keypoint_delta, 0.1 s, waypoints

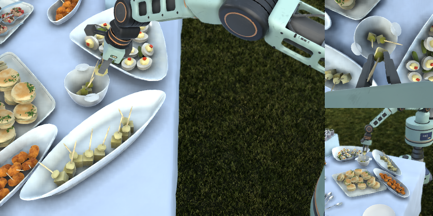R -151 1005 1145, -41 91 7, -2 -9 100, 20. Camera 1866, 2 71 70, 100 -2 0

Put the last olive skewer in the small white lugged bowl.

R501520501499500504499500495
